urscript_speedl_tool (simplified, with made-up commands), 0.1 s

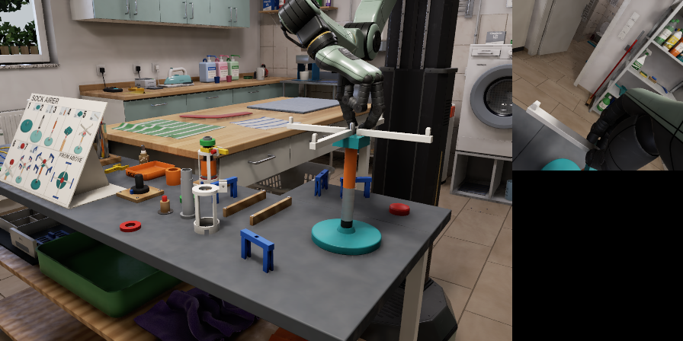R 215 150 847, 7 100 -1, 78 -6 -63, 6, tips 19 43 148, 30 68 150, 7 69 150, -13 52 67. Base. Camera 402, 0 28 96, 100 0 0

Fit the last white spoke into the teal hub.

speedl(in_tool([0.000, 0.000, 0.000, 0.00, 0.00, 0.00]), a=5)
rq_move(255)
set_thumb([-0.020, -0.120, 0.050])
set_index([0.010, 0.070, 0.030])
set_middle([0.000, 0.060, 0.030])
set_ring([0.000, 0.000, 0.000])
set_base([0.000, 0.000, 0.00])
